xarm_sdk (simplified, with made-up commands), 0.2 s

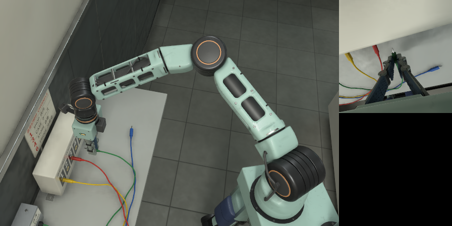R 525 -307 68, 0 1 -100, -37 -93 0, 10. Base. Camera 455 337 1123, -16 -57 -81, -98 19 6
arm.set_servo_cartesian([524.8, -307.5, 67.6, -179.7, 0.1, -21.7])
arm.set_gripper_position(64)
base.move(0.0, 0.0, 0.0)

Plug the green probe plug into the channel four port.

arm.set_servo_cartesian([535.4, -309.2, 66.0, -179.9, -0.1, -21.2])
arm.set_gripper_position(0)
